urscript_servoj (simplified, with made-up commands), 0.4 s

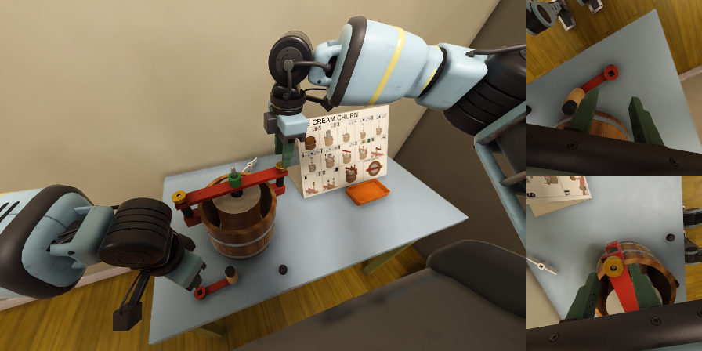R joints 135 37 -95 97 -76 93 152, 517 -175 272, 0 0 -100, -100 3 0, 41. L joints 120 32 -101 129 84 -82 56, 360 100 119, 1 0 -100, 65 76 0, 41. Torso joints 384. Base. Head -18 45. Camera 200 -24 549, 67 -21 -71, -30 -95 0
right: servoj([2.3640, 0.6397, -1.6584, 1.7005, -1.3281, 1.6317, 2.6559])
right: rq_move(160)
left: servoj([2.0921, 0.5628, -1.7604, 2.2468, 1.4681, -1.4228, 0.9799])
left: rq_move(159)
set_torso([0.384])
set_base([0.000, 0.000, 0.0000])
set_head([-0.3055, 0.7852])

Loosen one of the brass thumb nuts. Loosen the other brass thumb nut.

right: servoj([2.3603, 0.6396, -1.6603, 1.7010, -1.3300, 1.6291, 2.6556])
left: servoj([2.1902, 0.5644, -1.6796, 2.1869, 1.6258, -1.4718, 0.0969])
set_torso([0.386])
